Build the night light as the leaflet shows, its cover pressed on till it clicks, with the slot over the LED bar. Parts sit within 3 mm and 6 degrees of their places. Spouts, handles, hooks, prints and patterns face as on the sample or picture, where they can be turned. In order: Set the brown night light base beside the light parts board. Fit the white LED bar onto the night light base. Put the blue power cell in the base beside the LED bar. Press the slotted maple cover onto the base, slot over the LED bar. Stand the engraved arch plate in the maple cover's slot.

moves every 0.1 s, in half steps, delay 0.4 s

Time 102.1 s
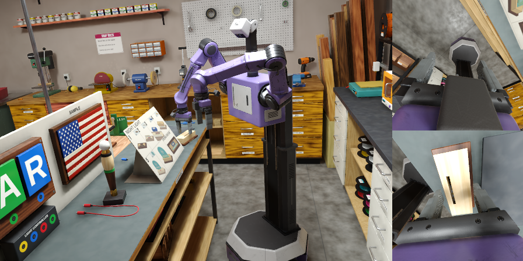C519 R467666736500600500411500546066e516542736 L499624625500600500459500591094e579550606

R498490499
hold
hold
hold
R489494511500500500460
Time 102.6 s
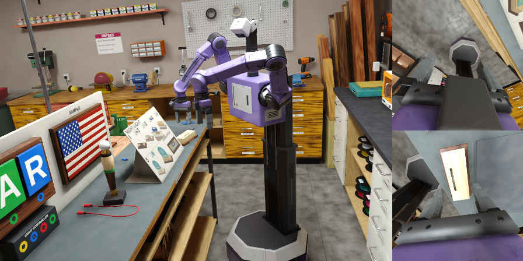C519 R467651736500600500411500546066e527537740 L499623625500600500459500591094e579549606

R477484523500498500460
R455470541500494500465
R440460557500492500500
R429454569500490500500
R430454567502490501500
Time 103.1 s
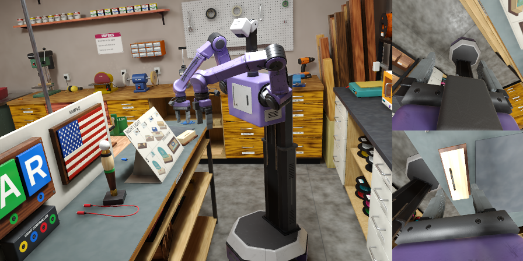C519 R466650737500600500411500546042e527537741 L499623625500600500459500591094e579549606

R444464553502492501500
R462474536
R481486518
hold
hold
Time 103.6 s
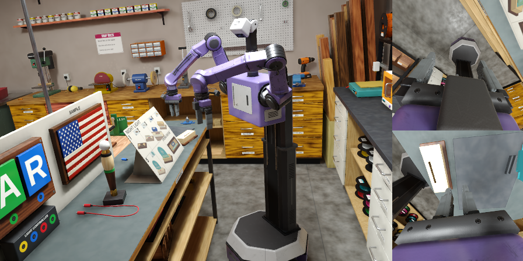C519 R453641750500600500408500540022e521536747 L499623625500600500459500591094e579549606

hold
R498500499500498500500
R490498497500496497500
R473492489498492496500e476506517
R451486485498488496500e459510529
R431480481497486498500e447516542
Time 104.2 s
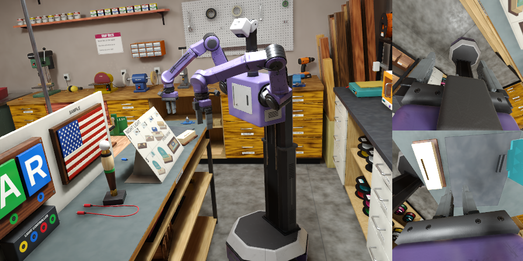C519 R449639753500600500408500539022e519537750 L499623625500600500459500591094e579549606

R413474488497484498500e433524547
R400470498496486499500e425532553
R392468515497488500500e422540558
R390468533e424548562
R394470554500498503500e431552563
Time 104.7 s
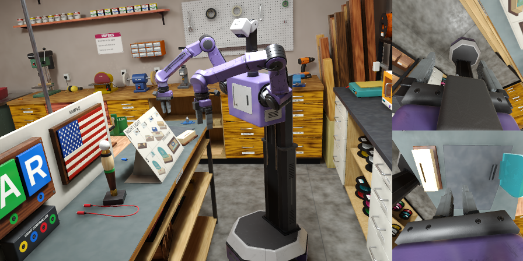C519 R440636751502600499405502532022e513538754 L499623625500600500459500591094e579550606

R405474570502504504500e440554560
R421478578503506505500e452550551
R439484574503508505500e464542543
R459488562503508505500e477530530
R478494538e486516517
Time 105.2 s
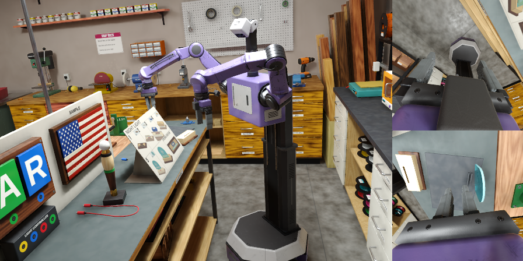C519 R416629757503600498403503525022e496548767 L499624625500600500459500591094e579549606

Re494506508
hold
hold
hold
hold
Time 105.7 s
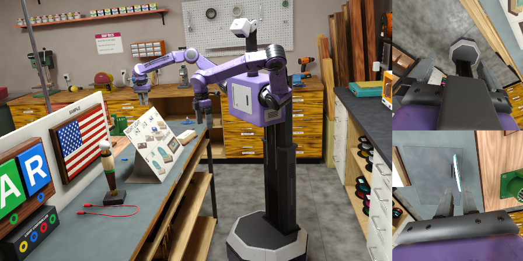C519 R405626771500600500405500530022e488556776 L499623625500600500459500591094e579550606

R500510500
R503524500
R503542500501502498500
R503552500
R500548500
R500536500
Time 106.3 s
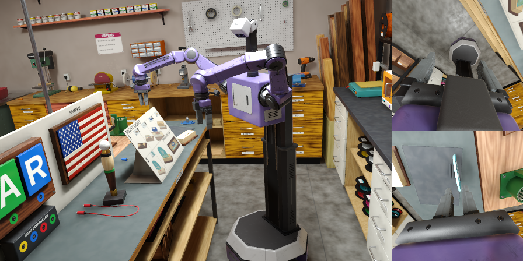C519 R405626771500600500405500530022e488557776 L499623625500600500459500591094e579550606

R500520500
hold
hold
hold
R500512500
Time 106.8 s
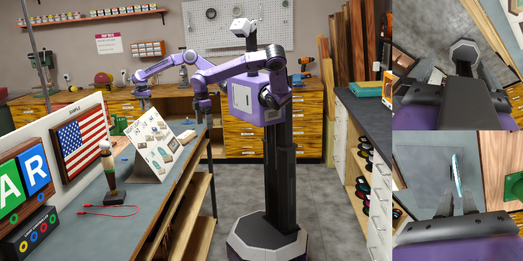C519 R405636771500600501405500531022e486559776 L499624625500600500459500591094e579550606

R498526499
R498542499
R498548499
R500544500
R501532498
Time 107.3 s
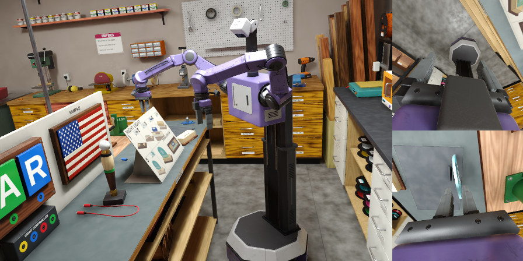C519 R405638770500600500405500531022e486559776 L499623625500600500459500591094e579550606

R501518498
hold
R500500500
hold
R500500500500500500478
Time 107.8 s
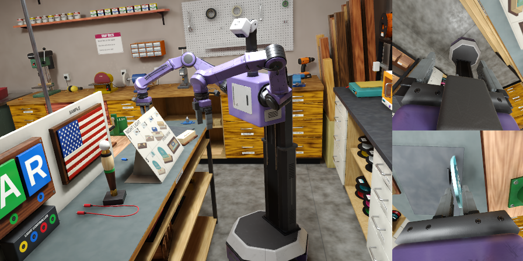C519 R405647770501600500405500531022e483562775 L499623625500600500459500591094e579550606

R500500500
hold
hold
hold
hold
R500484500
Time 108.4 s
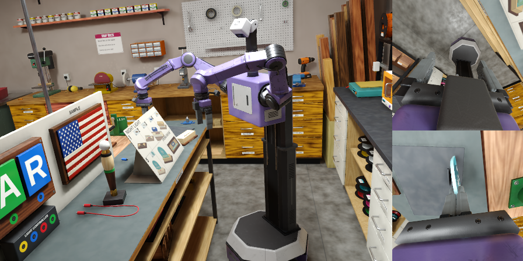C519 R405648770500600500405500531005e483562775 L499623625500600500459500591094e579550606

R503466500500496500500e510488510
R512444494499484502500
R525434487500466500500
R540444478500448500500
R549462473500434500500
R556480470498426499500
R556488470498424499500e536478538
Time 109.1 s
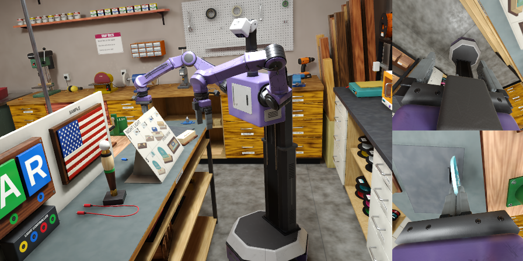C519 R406643770500600500404500528006e485560776 L499624625500600500459500591094e579549606

R556492470500424497500e534486541
R556494470500424500500
R556494470500424500500
R557494469500424500500
R557494469501424498500e525500540
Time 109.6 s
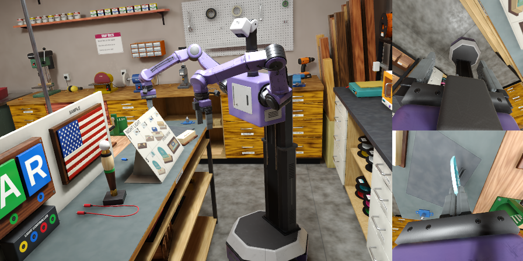C519 R416634764500600500402500479006e494552782 L499624625500600500459500591094e579549606

R556494470501424498500
R556496470498424499500
R556496470498424499500
R556496470498424499500e516512538
R557494469501424498500e512514537
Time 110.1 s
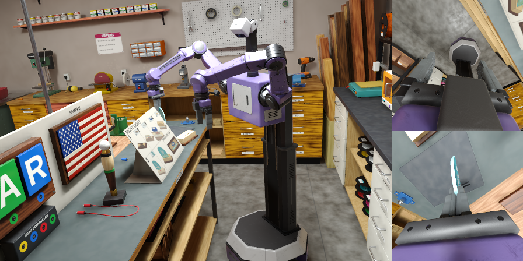C519 R429633757499600500431500428006e501550790 L499623625500600500459500591094e579549606

R557494469501424498500e504530546
R556494470500424500500e495544555
R556494470498424499500e493552555
R556496470498424499500e490550545
R556496470501424498500e484556540
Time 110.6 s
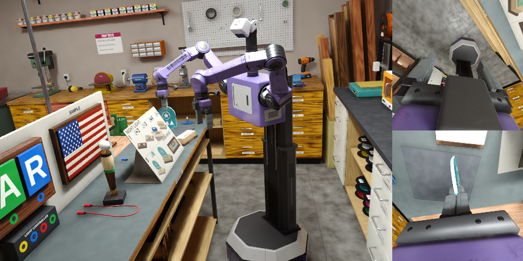C519 R441632751500600500484500401006e505552799 L499623625500600500459500591094e579550606

R557498469500424500500e476566537
R557498469500426500500e470574532
R556502470498426499500e469570524
R558508472500432497500e472558513
R558516472498440499500e478542506
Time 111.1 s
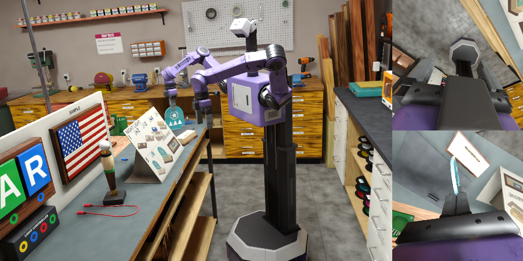C519 R454631744500600500543500410006e504562810 L499623625500600500459500591094e579550606

R547524476500462500500
R531526483500482500500
R515520491
R505510497
hold
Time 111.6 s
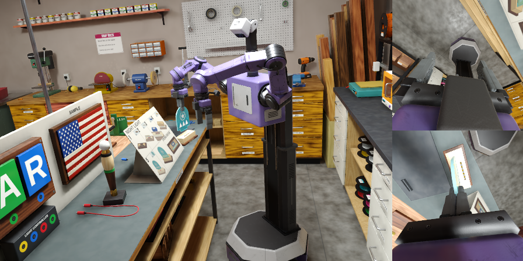C519 R467633737500600500584500446006e498576815 L499624625500600500459500591094e579550606

hold
hold
hold
R497502500
R494506501
